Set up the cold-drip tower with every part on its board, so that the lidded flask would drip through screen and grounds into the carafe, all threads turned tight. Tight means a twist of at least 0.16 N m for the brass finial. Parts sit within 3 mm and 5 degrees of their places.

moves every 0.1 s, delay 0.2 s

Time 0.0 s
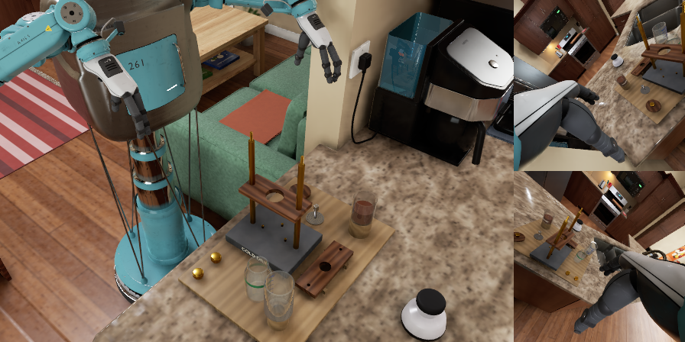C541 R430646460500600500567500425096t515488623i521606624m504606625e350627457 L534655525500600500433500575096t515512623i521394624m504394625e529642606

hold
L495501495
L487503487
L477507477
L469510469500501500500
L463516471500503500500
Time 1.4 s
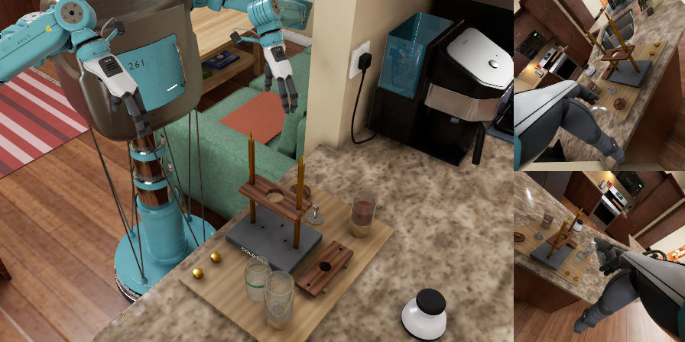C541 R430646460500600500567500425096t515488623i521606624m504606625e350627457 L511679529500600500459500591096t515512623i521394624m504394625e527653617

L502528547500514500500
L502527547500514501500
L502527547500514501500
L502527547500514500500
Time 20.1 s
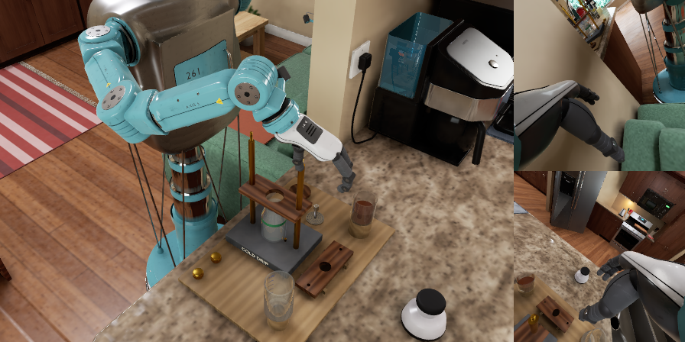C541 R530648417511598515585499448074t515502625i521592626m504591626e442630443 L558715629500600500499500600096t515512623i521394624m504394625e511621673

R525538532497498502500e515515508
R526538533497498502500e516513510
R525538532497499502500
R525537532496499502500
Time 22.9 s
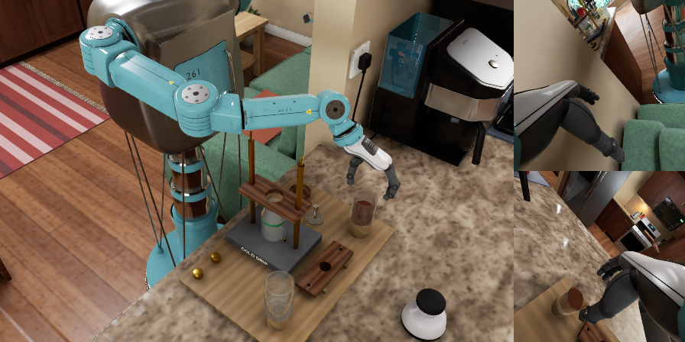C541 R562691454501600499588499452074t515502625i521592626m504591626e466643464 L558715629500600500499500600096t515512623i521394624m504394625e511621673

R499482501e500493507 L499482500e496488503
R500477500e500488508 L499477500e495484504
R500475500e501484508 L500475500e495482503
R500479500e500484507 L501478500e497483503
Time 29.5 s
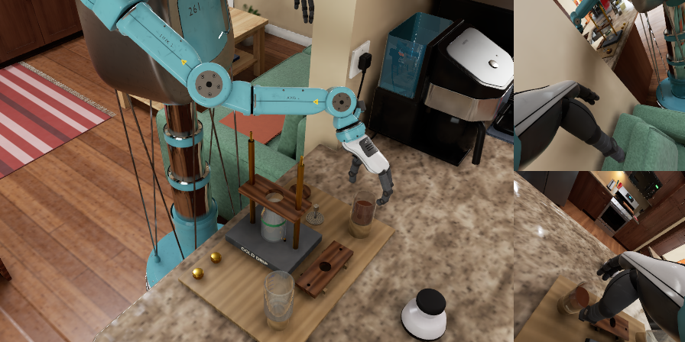C541 R562694456500600500565500424074t515502625i521592626m504591626e472637476 L537674658500600500474500596096t515512623i521394624m504394625e476586690

R500519500
R500521500
R500518500
R500513500
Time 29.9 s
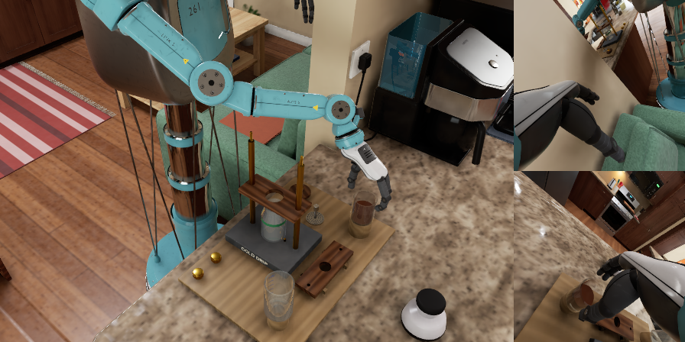C541 R562702456500600500565500424074t515502625i521592626m504591626e474637479 L537674658500600500474500596096t515512623i521394624m504394625e476586690

R500506500
hold
hold
hold
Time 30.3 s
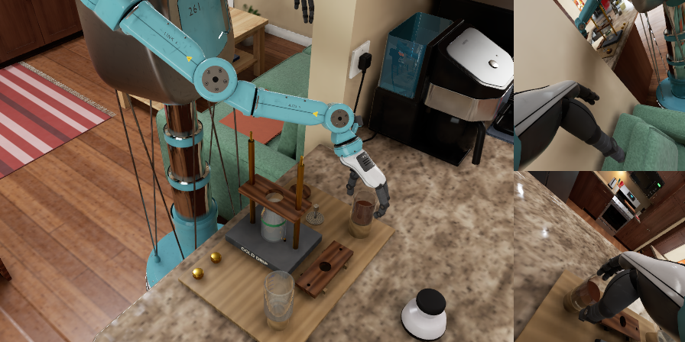C541 R561705456500600500565500424074t515502625i521592626m504591626e475637481 L537674658500600500474500596096t515512623i521394624m504394625e476586690

hold
R500501500t500504500i500496500m500495500
Rt500509500i500491500m500489500
R501501500t500510500i500490500m500488500
Rt500510500i500490500m500488500
R500501500t500509500i500490500m500494500
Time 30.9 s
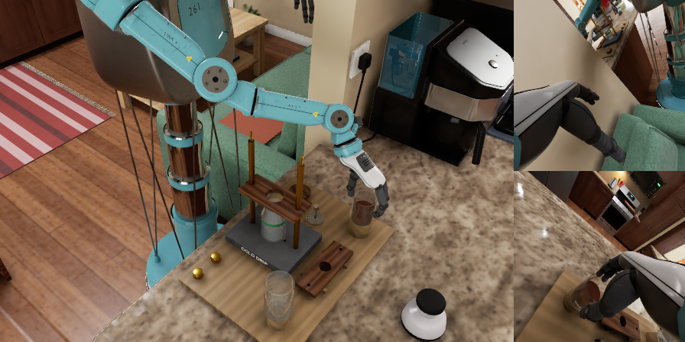C541 R562706456500600500565500424059t515509625i521584626m504582626e475636481 L537674658500600500474500596096t515512623i521394624m504394625e476586690

Rt500497500i500495500m500500499
Rt500502499m500497499
Rt501513498i499492498m501494498
Rt502525496i499486497m501491498
Rt502526496i499484497m501491498
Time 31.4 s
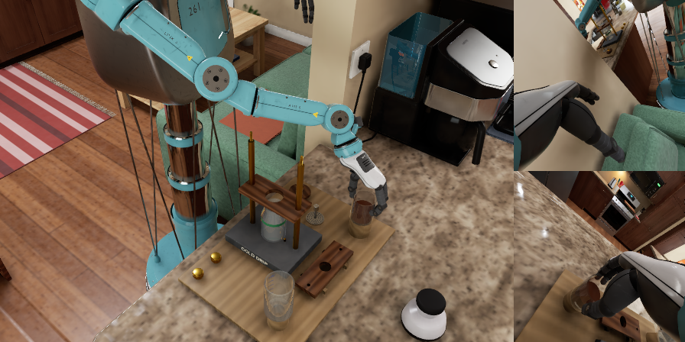C541 R562706456500600500565500424051t515512624i521578626m504578625e475636481 L537674658500600500474500596096t515512623i521394624m504394625e476586690

Rt501528495i499482497m500488498
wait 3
R500492500
R500483500
R500477500
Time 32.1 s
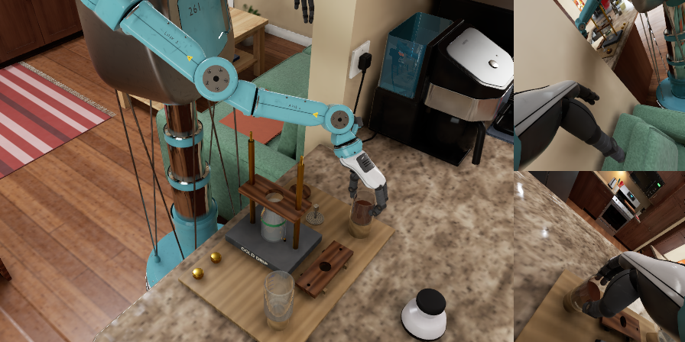C541 R562705456500600500565500424049t515513625i521577626m503577626e475637481 L537674658500600500474500596096t515512623i521394624m504394625e476586690

R499475501e494499487
R499472500
R498468500500499500500
R489464500500494500500
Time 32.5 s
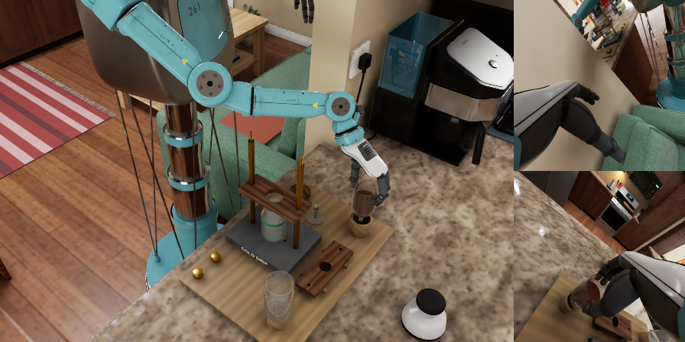C541 R561694456500600500565500424049t515513625i521577626m503576626e472637476 L537674658500600500474500596096t515512623i521394624m504394625e476586690

R477461499500489500500
R468460499500485501500
R465461499500483501500
R463465498500482500500
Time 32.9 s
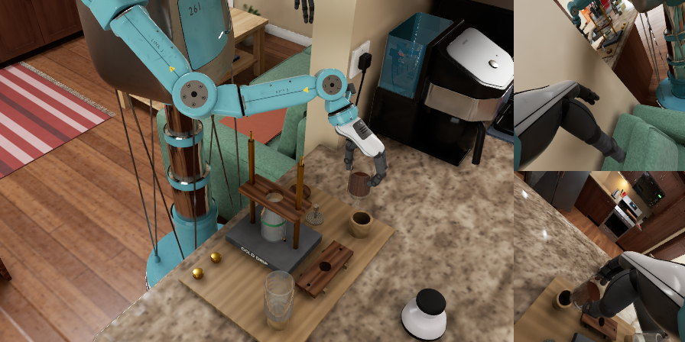C541 R553678456500600500575500434049t515513625i521577626m503576626e462639465 L537674657500600500474500596096t515512623i521394624m504394625e476586690

R462470497500482500500
R460476495501482501500e462493470
R459481494501482501500e460490471
R459487492501481501500
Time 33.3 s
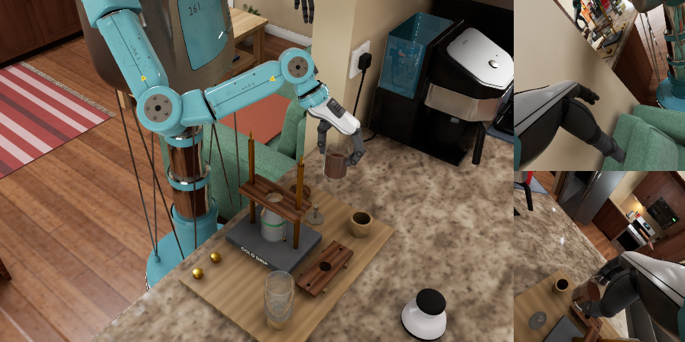C541 R537665455501600500590499456049t515513625i521577626m503576626e446638452 L537674658500600500474500596096t515512623i521394624m504394625e476586690

R459492491500481500500
R459496490500482500500
R459499491501482501500
R463500491501484501500
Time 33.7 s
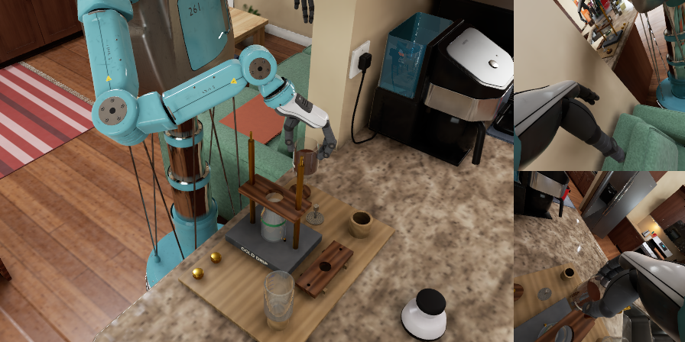C541 R520661452500600499598499481049t515513625i521577626m503576626e427634442 L537674657500600500474500596096t515512623i521394624m504394625e476586690

R470502492501487500500
R482507495500492500500
R493511498
R499508500
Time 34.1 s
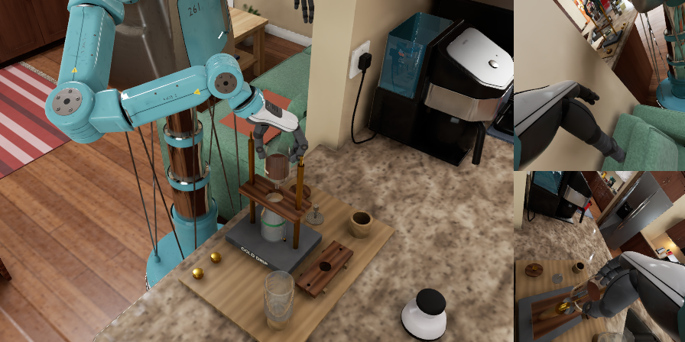C541 R507663448500600500600500500049t515513625i521577626m503576626e412627438 L537674657500600500474500596096t515512623i521394624m504394625e476586690

R500503500
hold
hold
hold
hold
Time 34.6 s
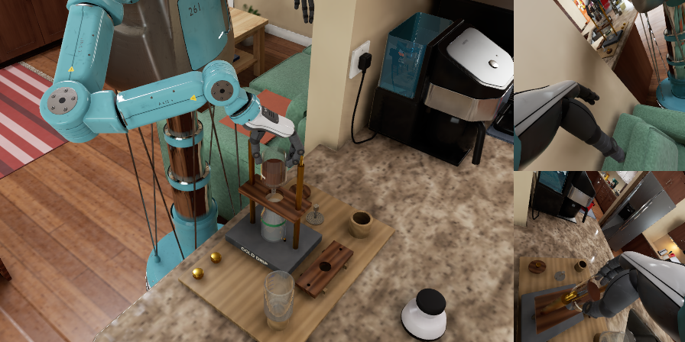C541 R507665448500600500600500501049t515513625i521577626m503576626e412628439 L537674658500600500474500596096t515512623i521394624m504394625e476586690

hold
R500501500
R500503500
R500505500
R501506500
R501506501
R501506501
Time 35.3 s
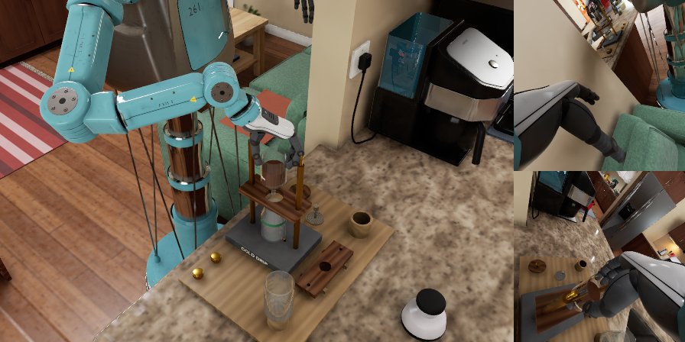C541 R507667448500600500600500501049t515513625i521577626m503576626e412628439 L537674658500600500474500596096t515512623i521394624m504394625e476586690

R500505500
R500505500
R500505500499500500500
R501506500
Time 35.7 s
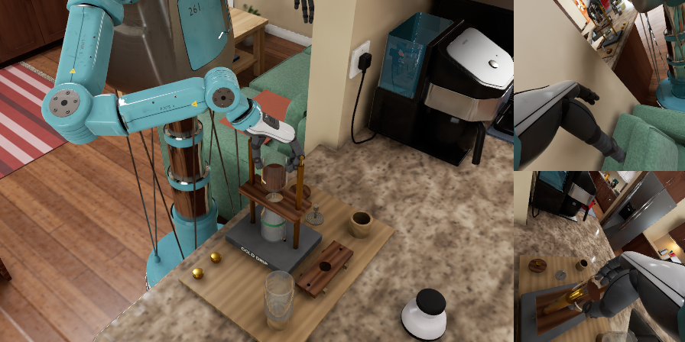C541 R507669449500600500600500501049t515513625i521577626m503576626e412629440 L537674658500600500474500596096t515512623i521394624m504394625e476586690

R501506500
R500505500
R500505500
R500505500
